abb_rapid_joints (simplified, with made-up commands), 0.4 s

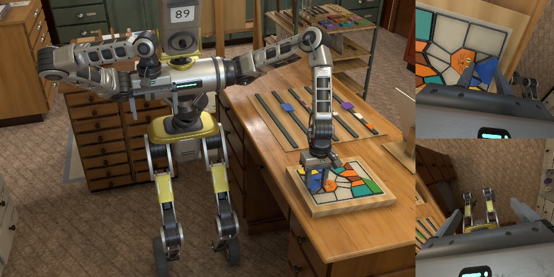R joints 136 39 -97 110 -48 99 -107, 318 -126 352, 0 0 -100, 0 -100 0, 110. L joints -46 139 6 101 -53 41 16, 418 369 52, -1 0 -100, -3 -100 0, 45. Torso joints 345. Base. Camera 1397 -177 931, -83 16 -54, 22 98 -5
T_ROB_R: MoveAbsJ [136.5,38.6,-96.6,110.4,-48.1,98.5,-107.0], v10, fine, tool0;
T_ROB_R: g_MoveTo 110.0;
T_ROB_L: MoveAbsJ [-46.1,139.0,6.0,101.0,-53.2,41.0,15.7], v10, fine, tool0;
T_ROB_L: g_MoveTo 45.2;
Set_torso [344.8];
Set_base [0.0,0.0,0.0];

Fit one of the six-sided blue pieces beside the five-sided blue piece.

T_ROB_R: MoveAbsJ [136.4,38.6,-96.6,110.5,-48.2,98.5,-107.0], v10, fine, tool0;
T_ROB_L: MoveAbsJ [-47.8,136.5,8.9,101.1,-58.6,42.2,19.3], v30, fine, tool0;
T_ROB_L: g_MoveTo 60.2;
Set_base [-0.2,0.0,0.0];
